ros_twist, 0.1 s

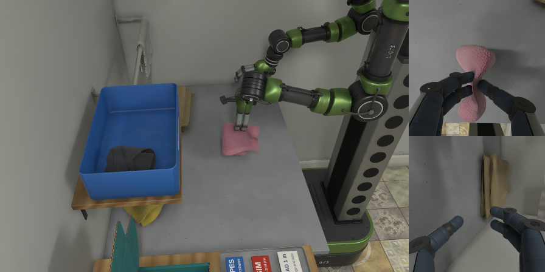R 392 -196 142, 82 1 -58, 58 0 82, 40, tips 0 -29 146, 12 28 146, -12 28 147. L 438 103 166, 13 -1 -99, -3 -100 1, 3, tips 0 9 143, 12 -11 145, -12 -11 145. Base. Camera 574 1041 1001, -1 -73 -68, -100 4 -3

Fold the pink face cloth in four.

right_twist: {linear: {x: 0.000, y: 0.000, z: 0.000}, angular: {x: 0.00, y: 0.00, z: 0.00}}
right_gripper: {position: 0.040}
right_thumb: {thumb_x: 0.000, thumb_y: 0.000, thumb_z: 0.000}
right_index: {index_x: 0.000, index_y: 0.000, index_z: 0.000}
right_middle: {middle_x: 0.000, middle_y: 0.000, middle_z: 0.000}
left_twist: {linear: {x: -0.013, y: -0.009, z: -0.083}, angular: {x: 0.00, y: 0.00, z: 0.00}}
left_gripper: {position: 0.000}
left_thumb: {thumb_x: 0.000, thumb_y: 0.000, thumb_z: 0.000}
left_index: {index_x: 0.000, index_y: 0.000, index_z: 0.000}
left_middle: {middle_x: 0.000, middle_y: 0.000, middle_z: 0.000}
cmd_vel: {linear: {x: 0.000, y: 0.000}, angular: {z: 0.00}}
